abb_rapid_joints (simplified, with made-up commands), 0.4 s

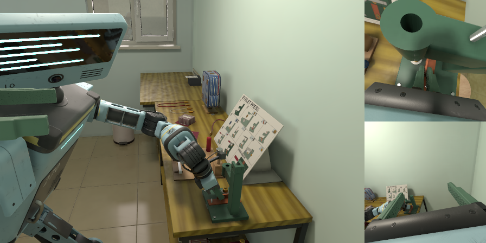R joints 29 78 78 129 -77 74 21, 332 -392 1317, 93 37 -7, 37 -93 2, 110. L joints 100 14 -78 82 -140 84 74, 646 55 817, 51 7 -86, 15 -99 0, 8. Torso joints 362. Base. Camera 512 -693 1431, -1 92 -40, 100 1 1
T_ROB_R: MoveAbsJ [28.9,78.0,77.6,129.3,-76.8,73.6,20.7], v10, fine, tool0;
T_ROB_R: g_MoveTo 110.0;
T_ROB_L: MoveAbsJ [100.2,14.4,-78.0,82.0,-140.0,84.4,73.9], v10, fine, tool0;
T_ROB_L: g_MoveTo 7.5;
Set_torso [362.3];
Set_base [0.0,0.0,0.0];

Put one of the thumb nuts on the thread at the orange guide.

T_ROB_R: MoveAbsJ [28.9,78.0,77.7,129.3,-76.8,73.7,20.7], v10, fine, tool0;
T_ROB_L: MoveAbsJ [100.5,14.7,-77.7,83.6,-139.8,85.8,74.5], v20, fine, tool0;
T_ROB_L: g_MoveTo 37.2;
